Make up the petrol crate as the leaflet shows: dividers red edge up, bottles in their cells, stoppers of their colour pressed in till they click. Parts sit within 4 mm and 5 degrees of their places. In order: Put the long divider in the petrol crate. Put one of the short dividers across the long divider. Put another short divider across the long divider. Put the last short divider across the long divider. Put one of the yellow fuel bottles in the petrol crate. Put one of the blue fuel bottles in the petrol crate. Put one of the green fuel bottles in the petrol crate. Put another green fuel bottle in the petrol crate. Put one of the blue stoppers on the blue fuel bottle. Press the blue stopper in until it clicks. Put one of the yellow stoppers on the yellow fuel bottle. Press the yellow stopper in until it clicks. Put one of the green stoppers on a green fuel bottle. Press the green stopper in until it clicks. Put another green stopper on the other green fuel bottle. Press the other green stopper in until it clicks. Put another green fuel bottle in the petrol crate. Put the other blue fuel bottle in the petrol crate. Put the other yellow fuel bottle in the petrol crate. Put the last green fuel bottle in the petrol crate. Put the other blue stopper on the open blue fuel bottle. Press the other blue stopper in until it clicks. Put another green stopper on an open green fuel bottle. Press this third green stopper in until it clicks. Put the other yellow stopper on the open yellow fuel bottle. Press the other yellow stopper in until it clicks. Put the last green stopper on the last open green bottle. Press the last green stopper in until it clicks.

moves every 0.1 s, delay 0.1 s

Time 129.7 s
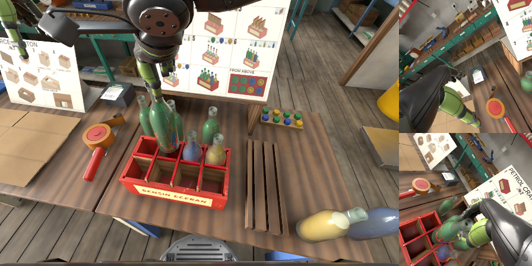C552 R475559325500600499462501592019t516530624i524564625m507563625r489543556l478542551e559490287 L404545356500600500500500400096t515512623i521394624m504394625r487393622l472396602e376538274 E500552

R502497499
R503498499
hold
R502497498
hold
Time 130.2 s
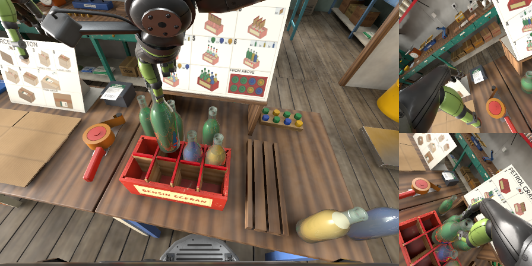C552 R476559325500600499462501592019t516530624i524564625m507563625r489543556l478542551e559491287 L404545356500600500500500400096t515512623i521394624m504394625r487393622l472396602e376538274 E500552

hold
R501499499
R501501499
R501502498
R500502498
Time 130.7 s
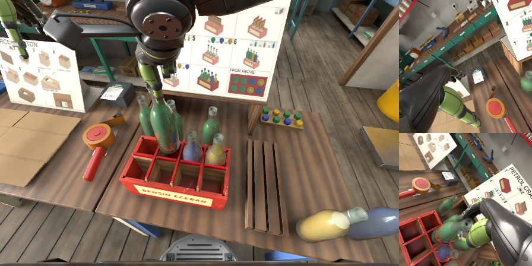C552 R476561325500600499462501592019t516530624i524564625m507563625r489543556l478542551e559491287 L404545356500600500500500400096t515512623i521394624m504394625r487393622l472396602e376538274 E500552

R501502499
R501502499
R501502499
R501502499
R501502499
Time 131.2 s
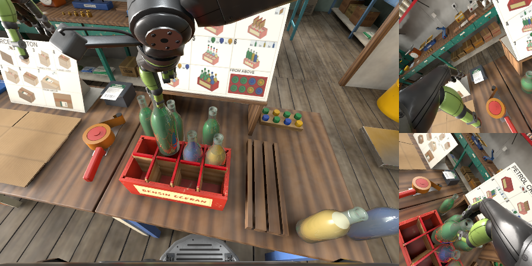C552 R475563325500600499462501592019t516530624i524564625m507563625r489543556l478542551e558492288 L404545356500600500500500400096t515512623i521394624m504394625r487393622l472396602e376538274 E500552

R501503498
R501503498
R501503498
R502502498
R502502499
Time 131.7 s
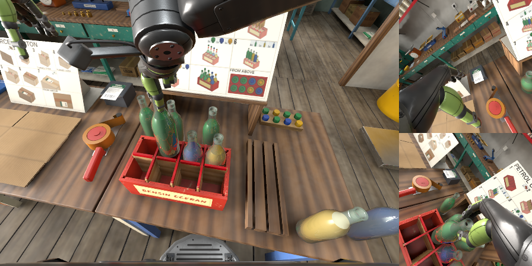C552 R475567325500600499462501592019t516530624i524564625m507563625r489543556l478542551e558492289 L404545356500600500500500400096t515512623i521394624m504394625r487393622l472396602e377538274 E500552

R501503499e495499500
R501503499
R501502498
R501502498
hold
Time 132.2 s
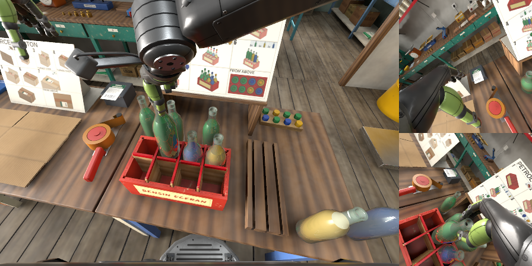C552 R475570325500600499462501592019t516530624i524564625m507563625r489543556l478542551e556492289 L404545356500600500500500400096t515512623i521394624m504394625r487393622l472396602e376538274 E500552

R502498499
hold
hold
R501507498
R501519498
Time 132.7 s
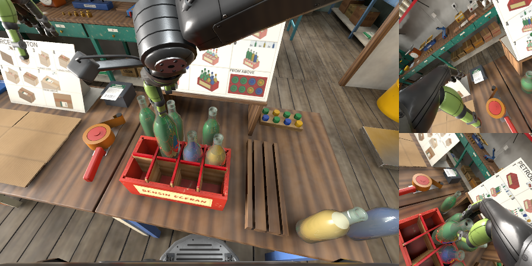C552 R475572325500600499462501593019t516530624i524564625m507563625r489543556l478542551e556493290 L404545356500600500500500400096t515512623i521394624m504394625r487393622l472396602e376538274 E500552

R502529498501500500500
R502533498501500501500e493519517
R502533497e497526522
R502530498e499529523
R502522498501500501500e498523517
